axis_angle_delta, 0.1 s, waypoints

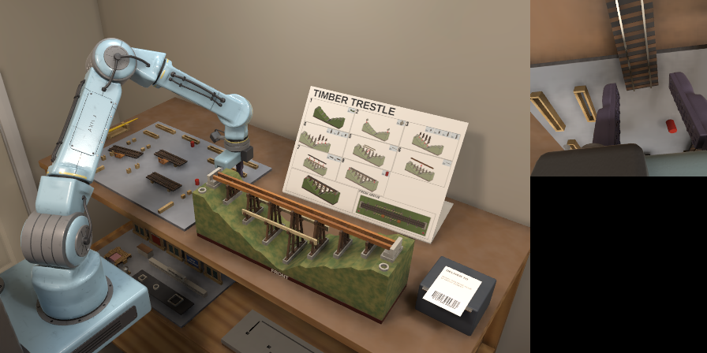R 578 -44 50, 0 0 -100, -100 -10 0, 43. Base. Camera -320 -878 851, 64 53 -55, 63 -78 -2

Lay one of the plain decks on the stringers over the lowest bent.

position: 0.0 0.0 -0.6; rotation: 0.20 -0.47 0.86 0.1
base: 0.0 0.0 0.0
